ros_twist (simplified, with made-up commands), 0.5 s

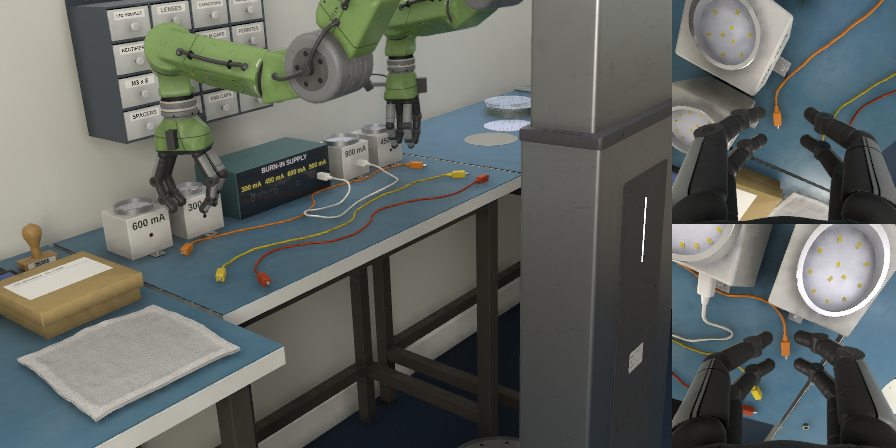R 489 -314 826, -1 0 -100, 41 -91 0, 23, tips 18 -19 147, 18 19 146, -18 19 147, -18 -19 147. L 496 261 846, 0 0 -100, -88 -48 0, 42, tips 18 29 147, 18 -28 147, -18 -28 147, -18 28 147. Base. Camera -578 1012 1248, 66 -67 -34, -73 -68 -7

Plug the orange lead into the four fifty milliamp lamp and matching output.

right_twist: {linear: {x: -0.003, y: 0.000, z: -0.079}, angular: {x: 0.00, y: -0.01, z: 0.00}}
right_gripper: {position: 0.023}
right_thumb: {thumb_x: 0.000, thumb_y: 0.000, thumb_z: 0.000}
right_index: {index_x: 0.000, index_y: 0.000, index_z: 0.000}
right_middle: {middle_x: 0.000, middle_y: 0.000, middle_z: 0.000}
right_ring: {ring_x: 0.000, ring_y: 0.000, ring_z: 0.000}
left_twist: {linear: {x: -0.013, y: -0.006, z: -0.106}, angular: {x: -0.01, y: -0.01, z: -0.02}}
left_gripper: {position: 0.063}
left_thumb: {thumb_x: 0.000, thumb_y: 0.006, thumb_z: 0.000}
left_index: {index_x: 0.000, index_y: -0.006, index_z: 0.000}
left_middle: {middle_x: 0.000, middle_y: -0.007, middle_z: 0.000}
left_ring: {ring_x: 0.000, ring_y: 0.006, ring_z: 0.000}
cmd_vel: {linear: {x: 0.000, y: 0.000}, angular: {z: 0.000}}
